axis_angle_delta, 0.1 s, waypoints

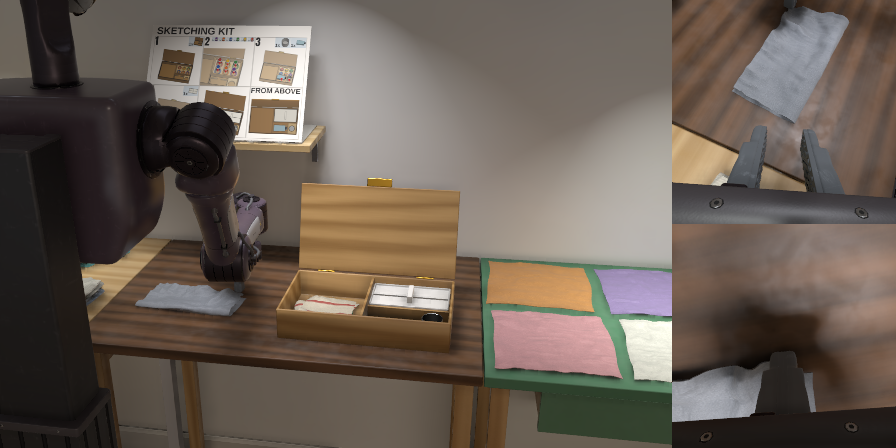R 543 -117 22, 0 0 -100, -11 -99 0, 0. L 435 182 143, 22 -63 -74, -94 -33 0, 29. Base. Camera -1003 -638 814, 92 16 -36, 17 -99 -1

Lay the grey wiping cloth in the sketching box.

right position: -0.2 0.0 1.6; rotation: -0.06 0.55 -0.83 0.4; gripper: 2.4
left position: 0.0 0.1 0.1
base: 0.0 0.0 0.0
